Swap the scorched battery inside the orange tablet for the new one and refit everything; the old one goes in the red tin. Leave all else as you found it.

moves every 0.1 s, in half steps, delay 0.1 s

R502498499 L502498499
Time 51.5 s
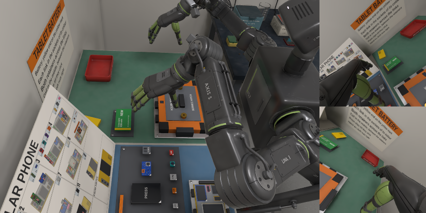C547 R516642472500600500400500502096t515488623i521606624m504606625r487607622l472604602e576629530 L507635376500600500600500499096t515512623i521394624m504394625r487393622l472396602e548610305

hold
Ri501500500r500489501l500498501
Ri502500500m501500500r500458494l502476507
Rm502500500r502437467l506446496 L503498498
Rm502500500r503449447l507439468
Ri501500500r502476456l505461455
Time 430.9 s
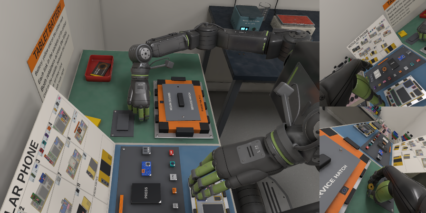C547 R498677403500600500503500400013t515532624i524560625m507559625r490540561l479540555e555632469 L540617308500600500600500504096t515512623i521394624m504394625r487393622l472396602e606606257

R502466503r500501497l500501498
R502440503e498468504
R506418505e498454507
R519424515500480500500r499501498l500501498
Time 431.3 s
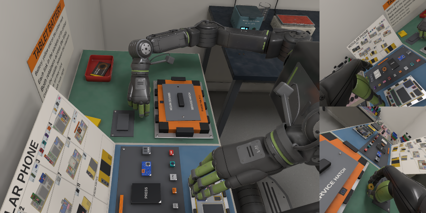C547 R498668404500600500503500400013t515532624i524560626m507559625r491541558l479541553e555626470 L540617308500600500600500504096t515512623i521394624m504394625r487393622l472396602e606606257

R533450530500442500500
R545478541500416500500
R551494546500408500500r500502499
R555498548500406500500e494496482
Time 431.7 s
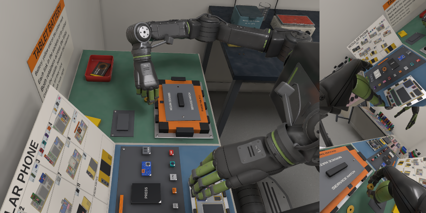C547 R506659410499600500547501412013t515532624i524560626m507559625r490542556l478542551e554623467 L540617308500600500600500504096t515512623i521394624m504394625r487393622l472396602e606606257

R556500550500404500500e495480491
R558500552502404499500e500456500 Le500498500
R558498552502404499500e503444508
R558498552500404497500e510436513
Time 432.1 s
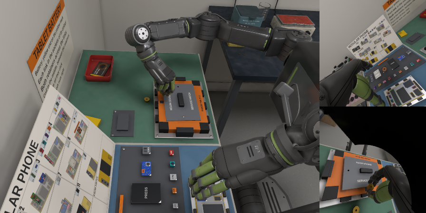C547 R517659421499600500593501464013t515532624i524560626m507559625r490543556l478542551e554615468 L540617308500600500600500504096t515512623i521394624m504394625r487393622l472396602e606606257

R558500552500404497500e515432516
R555504551502406499500e519442521
R552506548502408499500e520454522
R542518538500430497500e518466519
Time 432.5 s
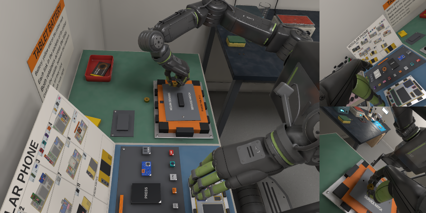C547 R529660432499600500594501534013t515532624i524560626m507559625r490543556l478542551e558603473 L540617308500600500600500504096t515512623i521394624m504394625r487393622l472396602e606606257

R522530521500466497500e508484507
R507528509
R502514503
R503502500500500500500
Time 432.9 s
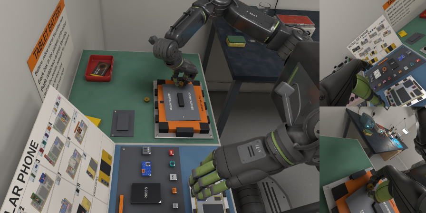C547 R533665436500600500583500555013t515532624i524560626m507559625r490543556l478542551e559601474 L540617308500600500600500504096t515512623i521394624m504394625r487393622l472396602e606606257

R503498500
hold
hold
hold
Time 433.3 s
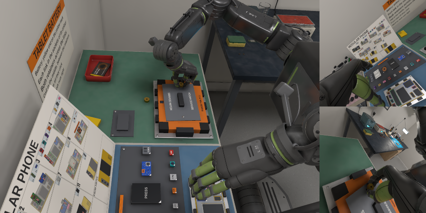C547 R533665435500600500583500555013t515532624i524560626m507559625r490543556l478542551e559601474 L540617308500600500600500504096t515512623i521394624m504394625r487393622l472396602e606606257

hold
R501500502
R501502502
R500502503
R500502503
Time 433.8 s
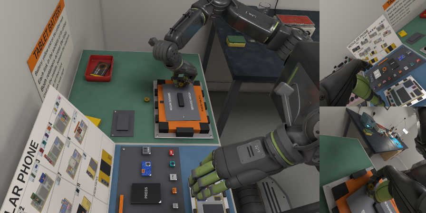C547 R533666436500600500583500555013t515532624i524560626m507559625r490543556l478542551e559601474 L540617308500600500600500504096t515512623i521394624m504394625r487393622l472396602e606606257

hold
Rt500513496m499495498
hold
hold
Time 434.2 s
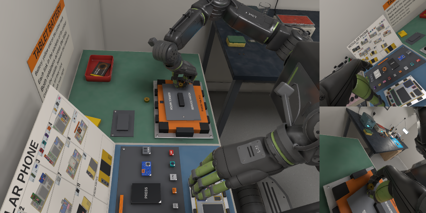C547 R533666436500600501583500555013t515532624i524560626m506560625r490543556l478542551e559602474 L540617308500600500600500504096t515512623i521394624m504394625r487393622l472396602e606606257

hold
R500504500
R500506500
R500508500
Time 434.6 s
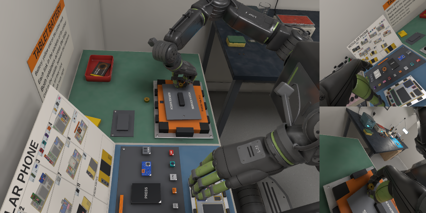C547 R533666435500600501583500555013t514532624i524560626m506560625r490543556l478542551e559602474 L541617308500600500600500504096t515512623i521394624m504394625r487393622l472396602e606606257

R501510502
R501512502
R501514502
R501518502
R501520502
hold
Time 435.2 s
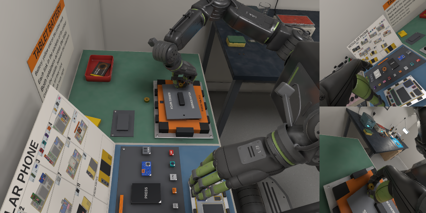C547 R533666435499600501583500555013t514532624i524560626m506560625r490543556l478542551e559602474 L541617308500600500600500504096t515512623i521394624m504394625r487393622l472396602e606606257

hold
R501518502497520500500t502517494i498490496m500491496
R501518504497544500500t502518494e504508512
R501518504497574500500t503519494e507514522
R500518503499602498500e517516538
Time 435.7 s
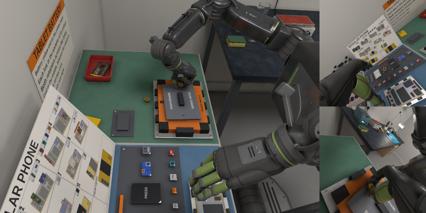C547 R533666435499600500594501535012t512532624i524559625m506559625r490543556l478542551e560603476 L541617308500600500600500504096t515512623i521394624m504394625r487393622l472396602e606606257

R500516503499616498500e526518553
R500516503500618500500e537516565
R499516506500618500500e552510574
R501516507499612498500e560508575
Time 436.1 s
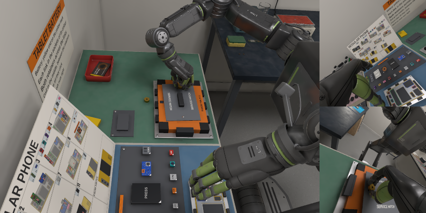C547 R532666435499600500588501453011t507533623i524557624m506561625r490543556l478542551e568604489 L541617307500600500600500504096t515512623i521394624m504394625r487393622l472396602e606606257

R501516507499584498500e548508556
R501516507500558497500e538504539
R501516504500544497500
R501516504500540500500
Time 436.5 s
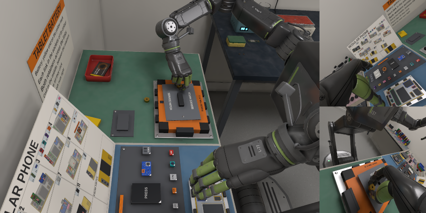C547 R532666435500600500549500413011t507533623i524557624m506561625r490543556l478542551e576604498 L541617308500600500600500504096t515512623i521394624m504394625r487393622l472396602e606606257

R502516506500540500500
R503516508500544497500
R502516506500568497500e544496531
R502516506502592499500e559488537
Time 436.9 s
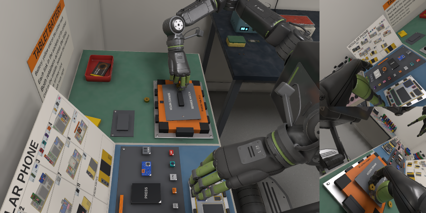C547 R532666435500600500517500402011t507533623i524557624m506561625r490543556l478542551e584604504 L541617308500600500600500504096t515512623i521394624m504394625r487393622l472396602e606606257

R505516506500590500500e554490531
R506516505497576500500e544484521
R504516505499570498500
R502516503500566497500
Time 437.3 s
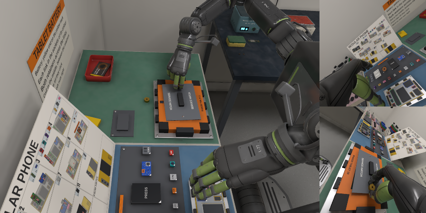C547 R532667436499600500456499410011t508533623i524557624m506561625r490543556l478542551e594599509 L541617308500600500600500504096t515512623i521394624m504394625r487393622l472396602e606606257

R504516502500562497500e510494503
R507516502500560497500e505516506
R505516504500562497500e498526507
R505516504500566497500e485536504
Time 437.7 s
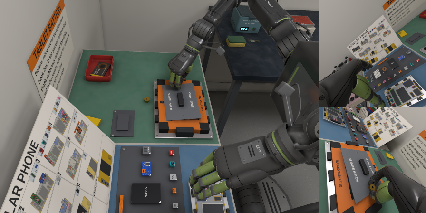C547 R532667436499600500421499439010t505533623i523556624m506561625r490543556l478542551e595600510 L541617308500600500600500504096t515512623i521394624m504394625r487393622l472396602e606606257

R507516502500576497500e469536493
R507514502500584497500e452534481
R504514502499574498500e451528480
R503516500499554498500
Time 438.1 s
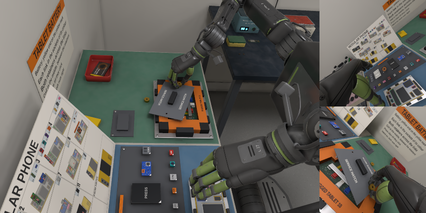C547 R532667436499600500400499491011t509533623i524558624m506561625r490543556l478542551e588606507 L541617308500600500600500504096t515512623i521394624m504394625r487393622l472396602e606606257

R504516502500540497500
R504516502500538497500
R504516502500538497500
R504516502500538497500
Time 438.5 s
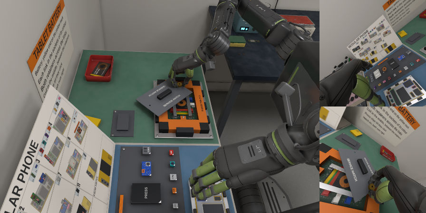C547 R532667436499600500403499523012t510533623i524559625m506561625r490543556l478542551e581605502 L541617308500600500600500504096t515512623i521394624m504394625r487393622l472396602e606606257

R504516502500552497500e454488457
R504516502500584497500e435480432
R506516501500608497500e427482415
R506518501500614497500e437474409
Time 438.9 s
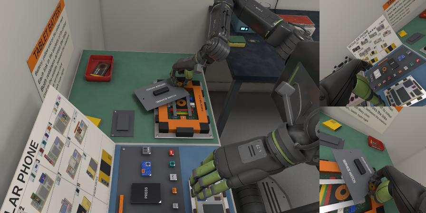C547 R532667436499600500426499567012t511533624i524559625m506560624r490543556l478542551e569601489 L541617308500600500600500504096t515512623i521394624m504394625r487393622l472396602e606606257

R506518501500616497500e453458410
R507518502499616496500e466458417
R507516502499596498500e478472439
R504516502499550498500e488490469
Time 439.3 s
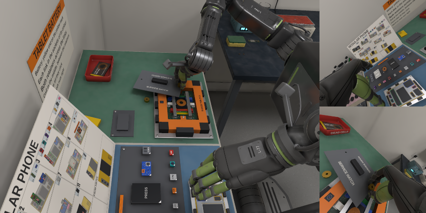C547 R532667436499600500501500600012t510532624i524558624m506560624r490543556l478542551e562591473 L541617307500600500600500504096t515512623i521394624m504394625r487393622l472396602e606606257

hold
hold
hold
R501514502t503511497i499495499m500495498
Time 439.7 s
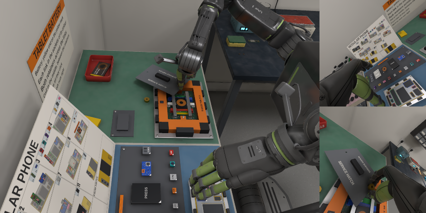C547 R533667436499600500514500599012t511532624i524558624m506559624r490543556l478542551e562591472 L541617308500600500600500504096t515512623i521394624m504394625r487393622l472396602e606606257

R501512502499496498500t500501500i500499500m500499500
R501512502499484498500t500498500i500502500m500502500
R501512502499466498500t500496500i500504500m500504500
R501512502498436501500i500505500m500505500
R501510502498408501500t500498500e526492540
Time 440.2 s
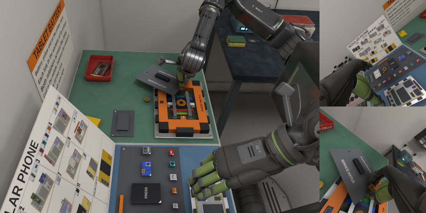C547 R533667436500600501495499600017t511528624i523559623m506561623r490543556l478542551e563590475 L541617308500600500600500504096t515512623i521394624m504394625r487393622l472396602e606606257

R501510502499394498500i501505501m500504501e537492555
R500510503499390498500i501505502m500505502e547500570
R500510500499390498500i501505502e554526590
R500508500499390498500i501505502m501506503e565548597
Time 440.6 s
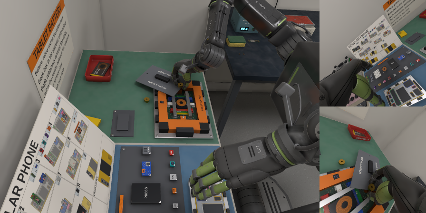C547 R532667436500600501426499567020t511527624i523562623m506562623r490543556l478542551e573590489 L541617308500600500600500504096t515512623i521394624m504394625r487393622l472396602e606606257

R501510502497392500500i501505502e579550596
R503510500497392500500e584542582
R504508499499402498500i502504502m500504503
R504510499499412498500m500503502
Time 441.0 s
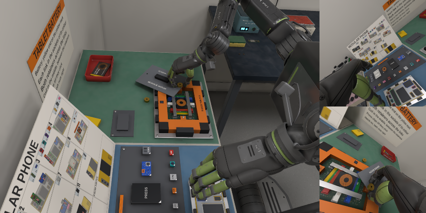C547 R532667436500600500400500494024t512526624i524565625m507566625r490543556l478542551e590599506 L541617308500600500600500504096t515512623i521394624m504394625r487393622l472396602e606606257

R504512499499418498500
R504512499499426498500i501500500m500501500
R503512500502432499500t499501499
R502512503502434499500i500499499m499500500e499528506
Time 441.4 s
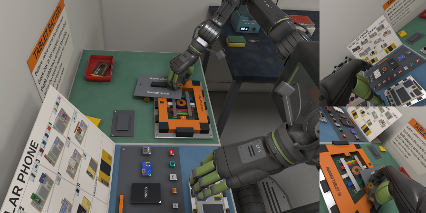C547 R532667436499600500420499440025t512526624i525567626m506567625r490543556l478542551e596603511 L541617308500600500600500504096t515512623i521394624m504394625r487393622l472396602e606606257

R502512503500432497500i500498499e492542506
R502510503500428497500m500499500e479546499
R502510503502424499500t502502500i500501501m501501501r500497510l501497509e467544490
R504510502502412499500t503509498i499498500m501497499r500497509l501497507e454538480
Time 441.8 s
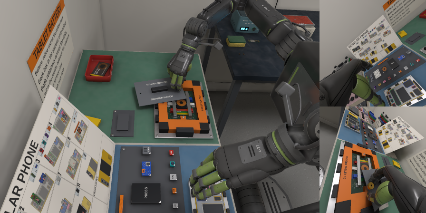C547 R532667436499600500460500408025t512526624i525565624m506566625r490543556l478542551e592611510 L541617308500600500600500504096t515512623i521394624m504394625r487393622l472396602e606606257

R504510502502398499500t503511498i499497500m500496499r500499505l500499504e437524465
R503510500500392497500t502509498m500497499r500501498l500501498e428510452
R503510500502390499500r500500497e422506442
R502508499502390499500t499508498i499496499m500498500r500500497l501501498e424504435
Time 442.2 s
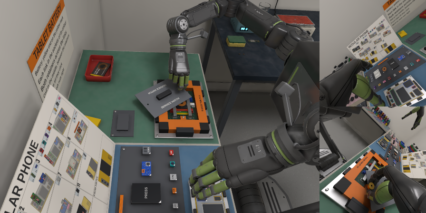C547 R532667436499600500533500406017t518531623i524564625m506562623r490541562l478540556e578614501 L541617308500600500600500504096t515512623i521394624m504394625r487393622l472396602e606606257

R502508499502390499500t498505499i499497499m500499500r500500497l501501498e426500428
R503508500502392499500t498502500l500501498e436492428
R502506503500392500500t498500500i500499500m500502502r500501498l500500498e447490432
R501500502500390500500t499496501i501501501m500503502l500500499e457484435
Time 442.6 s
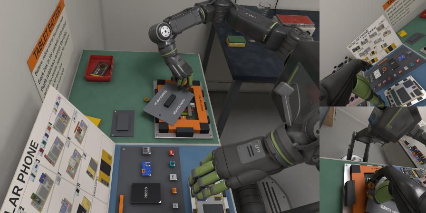C547 R533668436500600500592500460016t516532623i523564625m506562623r490541559l479541553e564613487 L540617308500600500600500504096t515512623i521394624m504394625r487393622l472396602e606606257

R504498499501390502500r500500502l500499502e467460437
R503496500501392502500t500498501r500499504l500499503e476452446
R502496503503400500500t500497501i500502500m500503500r500499504l500499504e486452455
R502498503502438499500
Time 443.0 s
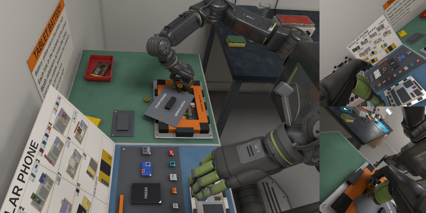C547 R533668436499600499592501540021t515529624i524565626m506564625r490541561l478540555e559604475 L540617308500600500600500504096t515512623i521394624m504394625r487393622l472396602e606606257

Rr500500502
R501498502r500500502l500500502
hold
Rt500506500i500495500m500496500r500500503l501500502
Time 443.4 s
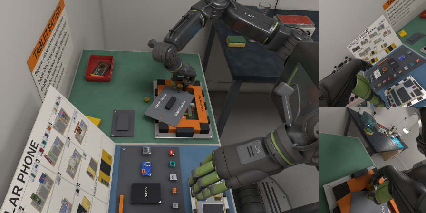C547 R533668436500600500583500555025t515527625i524567625m506567625r490541564l478539558e559603474 L540617308500600500600500504096t515512623i521394624m504394625r487393622l472396602e606606257

hold
Rt500506500i500495500m500495500
Rt500500499i500494500m500495500
R502498503500502500500i500495500m500495500
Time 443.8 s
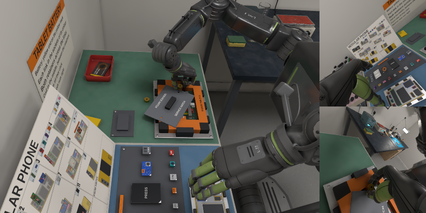C547 R533668436500600500583500555017t516530625i524561626m506562625r490541566l479539559e559603474 L540617308500600500600500504096t515512623i521394624m504394625r487393622l472396602e606606257

Ri500499500m500495500
R501500502500504500500t500511498i499497499m500499499r500500499
R500500500500518500500t501519495i499494497m500496497r500500497l500500497
R502498499498540501500e503500508
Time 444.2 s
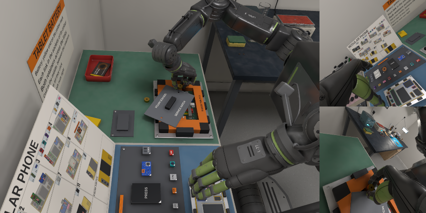C547 R533668436500600500585500552015t515530624i524559626m506560625r490541566l479539559e559604474 L541617308500600500600500504096t515512623i521394624m504394625r487393622l472396602e606606257

R503498500498572501500t501515496m500494497r500500497
R503498500500600500500i498493498m499493497r500500497l501500498e518508537
R503498500500612500500m499492497l501501498
R501498502500614500500t502515496r499500497l501501498e541502562
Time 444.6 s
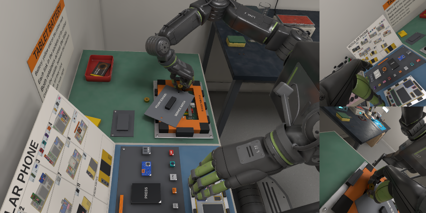C547 R532668436500600500600500494013t515532624i524559625m506561625r491540562l479540556e563605482 L540617308500600500600500504096t515512623i521394624m504394625r487393622l472396602e606606257

R501498502500616500500r499500497l500500498
R500498500500616500500t503516495i498492497l500500498e564502577
R500498500498616501500t503516495r500501497l500500498
R498498501498614501500i498491497l500501498e574494566
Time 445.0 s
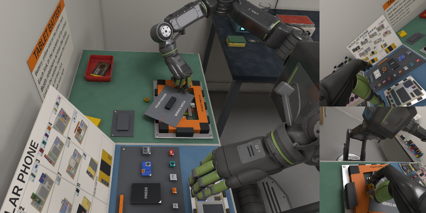C547 R533668436500600501559500419013t515532624i524559625m506561625r490540559l479540553e576605498 L541617308500600500600500504096t515512623i521394624m504394625r487393622l472396602e606606257

R498498501498610501500t502517494m500491496
R498500501500606500500t502519493i498489496m500490495r500501499l500501499
R498498501500592500500r500501499e557484532
R500498500498576501500
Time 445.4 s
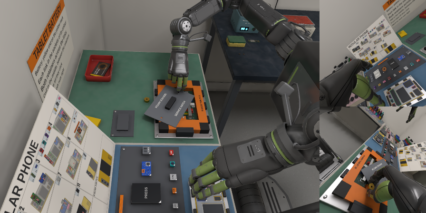C547 R533668436500600501481501402013t515533624i524560626m506561625r490542557l478541551e590603508 L541617308500600500600500504096t515512623i521394624m504394625r487393622l472396602e606606257

R498498501498568501500r500501499
R498498501500564500500
R500498500500562500500e510484500
R500498500500560500500e506504505
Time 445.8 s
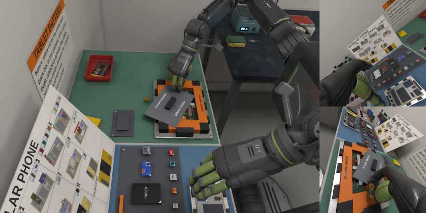C547 R533668436500600500436500423013t515532624i524559625m506560625r490542556l478542551e595599509 L541617308500600500600500504096t515512623i521394624m504394625r487393622l472396602e606606257

R500498503500562500500e498522504
R500500503502566499500t503514496i498493497m500494497r499501500e486530501
R500498503500576500500t503513496e472530494
R500498503500584500500t503515495i498492497m500493497e455534484
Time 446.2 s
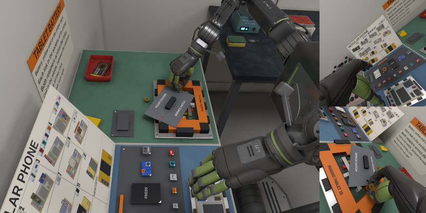C547 R533668436500600500407501462013t515532624i524560625m506561624r490543556l478542551e593604510 L541617308500600500600500504096t515512623i521394624m504394625r487393622l472396602e606606257

R500500503500594500500t502516495i498490497m500492497
R500500503500604500500t502519494i498489497m500491497
R500498503502610499500i498489496e409474419
R501500504502616499500m499491496e413472411
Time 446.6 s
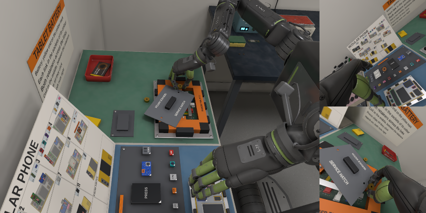C547 R532668436500600499406500534013t516532624i524559625m507560625r490543556l478542551e576604498 L541617308500600500600500504096t515512623i521394624m504394625r487393622l472396602e606606257

R502500503502616499500t503520493e425476406
R502500503502616499500e442462408
R504500505502616499500e460448412
R504498505502614499500e474454424
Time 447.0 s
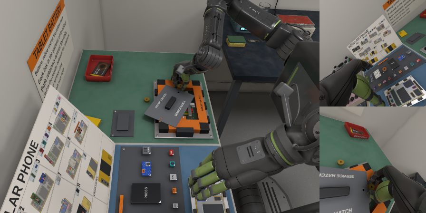C547 R532668436500600499466500594012t515532624i525558625m506560624r490543556l478542551e563596478 L540617308500600500600500504096t515512623i521394624m504394625r487393622l472396602e606606257

R502498503500584500500e485470448
R502498503500538500500
hold
Rt504514496i498493498m500495498
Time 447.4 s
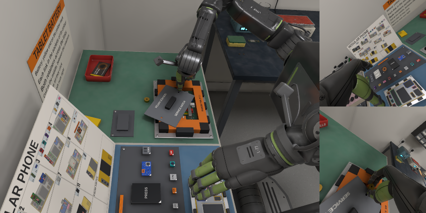C547 R532668436500600500514500599012t515532624i525558625m505560624r490543556l478542551e561592472 L540617308500600500600500504096t515512623i521394624m504394625r487393622l472396602e606606257

R502498503500500500500t504515496
Rt502507498i499496499m500497499
Rt499500500i500500499m500500499
R502498503500488500500t499498500i500502500m500502500
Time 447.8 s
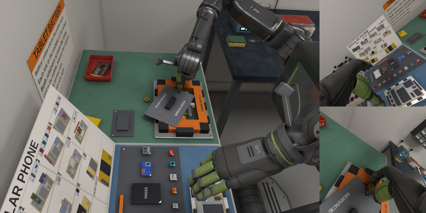C547 R533668436500600500515500599013t516531624i525559625m505560625r490543556l478542551e561592472 L540617308500600500600500504096t515512623i521394624m504394625r487393622l472396602e606606257

R502498503500474500500t499496500i500504500m500504500
R501500502498448501500i500504500m500505500
R501500502498416501500m500503500e523486530
R501498502500398500500i500503500r500499501l500500501
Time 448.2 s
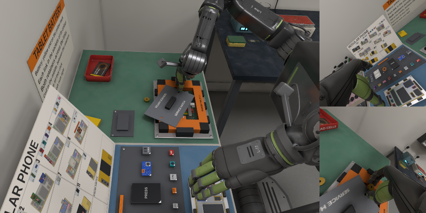C547 R532668436500600500485500599021t515528624i525563625m505564624r490543556l478542551e564590476 L540617308500600500600500504096t515512623i521394624m504394625r487393622l472396602e606606257

R502498503500394500500t500499500
R501498502498394501500i500502500m500501500r500499504l500499501
R501498502498394501500i499501500m501501501l501497503
R501498502500394500500i499501500r500499503l501499503
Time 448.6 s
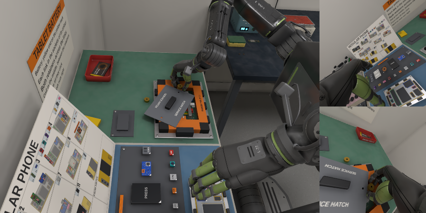C547 R532668436500600500418500557024t515527624i525566625m505565624r490542559l478541552e575592493 L540617308500600500600500504096t515512623i521394624m504394625r487393622l472396602e606606257

R501498502500392500500m501501501r501498504l501499503
R501496502498400501500m500501500r500498504
R501498502498412501500l500500502
R498498501498420501500r500500502l500500502
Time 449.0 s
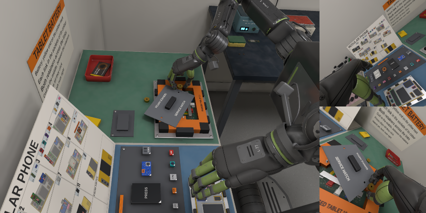C547 R533668436501600500401501483025t515527624i524566625m506567625r490540563l479539556e591601508 L540617308500600500600500504096t515512623i521394624m504394625r487393622l472396602e606606257

R498498501498426501500r500500502e532508518
R498498501498430501500l500500502e519508511
R500498500501434502500e505528509
R500498500501432502500e496540508
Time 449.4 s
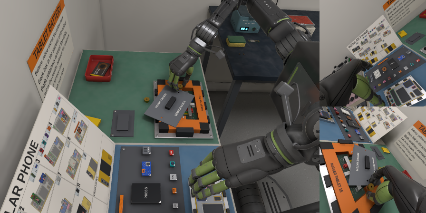C547 R532668436500600500425500434025t515526624i524566625m506567625r490540565l478539558e596604511 L541617308500600500600500504096t515512623i521394624m504394625r487393622l472396602e606606257

R501498502500428500500l501500501e487542503
R501498502500428500500e475542494
R503498500500418500500
R502500499500402500500
